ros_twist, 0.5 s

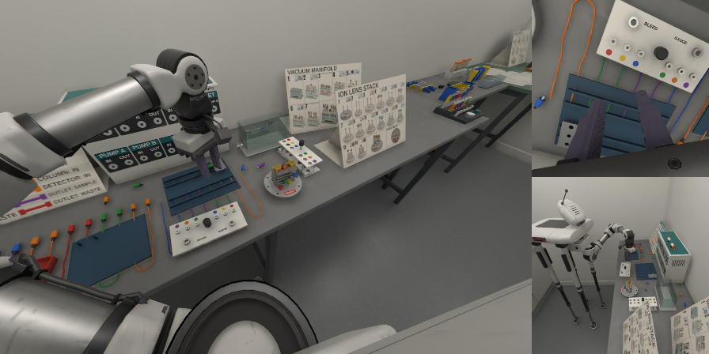R 617 28 187, -1 0 -100, -73 68 1, 32. Base. Camera 248 -21 505, 67 -18 -71, -26 -96 0

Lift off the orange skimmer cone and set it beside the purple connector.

twist: {linear: {x: 0.042, y: -0.225, z: 0.000}, angular: {x: 0.00, y: 0.00, z: 1.05}}
gripper: {position: 0.032}
cmd_vel: {linear: {x: 0.000, y: 0.000}, angular: {z: 0.000}}
